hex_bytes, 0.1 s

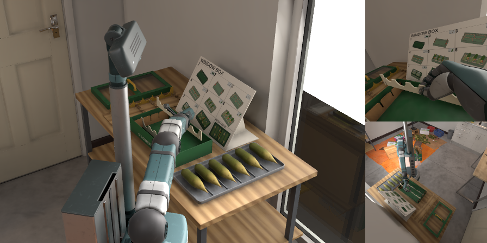R -21 1228 1972, -45 61 66, 79 -8 61, 0, tips 15 40 124, 21 54 124, 4 52 124. Base. Camera 2199, 0 54 84, 100 0 0

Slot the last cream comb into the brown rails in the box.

7CD7FC822800800800FFF800800800800800800800800800800800800
